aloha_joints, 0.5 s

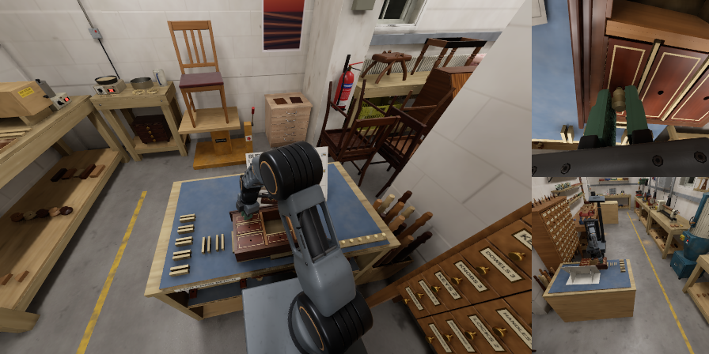R joints -16 35 109 15 38 74, 470 147 895, -6 14 -99, -94 -35 0, 14. Torso joints 531. Base. Head -11 44. Camera 20 151 1562, 70 -14 -70, -19 -98 0
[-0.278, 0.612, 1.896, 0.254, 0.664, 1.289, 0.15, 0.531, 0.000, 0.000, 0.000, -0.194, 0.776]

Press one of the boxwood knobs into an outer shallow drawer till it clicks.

[-0.278, 0.648, 1.890, 0.263, 0.636, 1.277, 0.00, 0.531, 0.000, 0.000, 0.000, -0.196, 0.776]
